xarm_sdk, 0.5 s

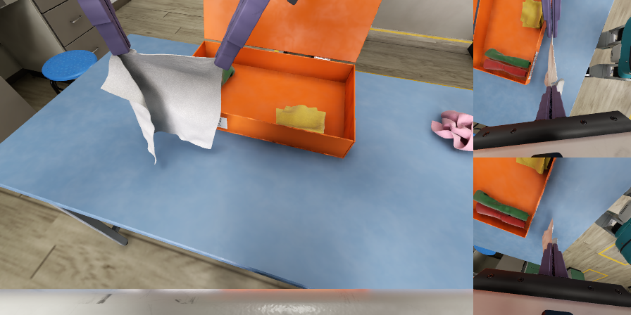R 465 19 270, -2 48 -88, -100 -4 0, 2. L 461 171 295, 2 -11 -99, -99 -17 0, 2. Base. Head 0 55. Camera 142 0 461, 57 0 -82, 0 -100 0
right.set_servo_cartesian([464.6, 18.6, 270.1, 179.9, 28.4, -87.8])
right.set_gripper_position(11)
left.set_servo_cartesian([461.3, 171.1, 295.2, -180.0, -6.1, -80.5])
left.set_gripper_position(13)
base.move(0.0, 0.0, 0.0)
head.move(0.0, 54.9)

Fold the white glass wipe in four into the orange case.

right.set_servo_cartesian([479.4, 19.1, 288.7, 180.0, 19.4, -85.1])
right.set_gripper_position(0)
left.set_servo_cartesian([466.8, 174.8, 290.9, -180.0, -6.2, -84.5])
left.set_gripper_position(0)
base.move(0.0, -0.1, 0.0)
